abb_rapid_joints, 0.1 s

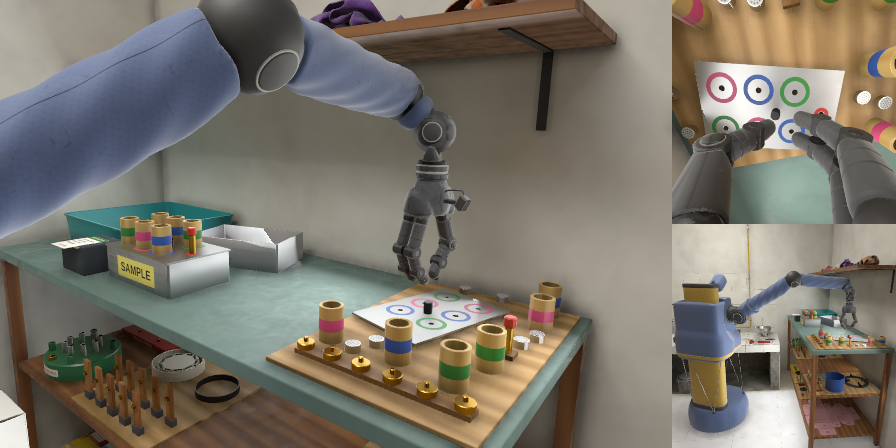R joints 17 126 -56 60 -79 47 -54, 167 -1125 109, 0 1 -100, -11 99 1, 22, tips 0 -23 177, 15 22 178, -15 22 178. Torso joints 391. Base. Camera -522 -526 372, 85 -49 -19, -50 -87 2
MoveAbsJ [16.6,126.1,-55.5,60.1,-79.0,46.5,-54.4], vmax, fine, tool0;
g_MoveTo 21.8;
Set_thumb [0.0,-22.7,176.6];
Set_index [15.2,21.6,177.8];
Set_middle [-15.2,21.6,177.8];
Set_torso [391.0];
Set_base [0.0,0.0,0.0];

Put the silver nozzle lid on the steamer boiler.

MoveAbsJ [12.5,125.6,-56.2,57.4,-75.8,49.8,-54.0], vmax, fine, tool0;
g_MoveTo 22.2;
Set_thumb [0.0,-23.0,176.7];
Set_index [15.2,21.9,177.9];
Set_middle [-15.2,21.9,177.9];
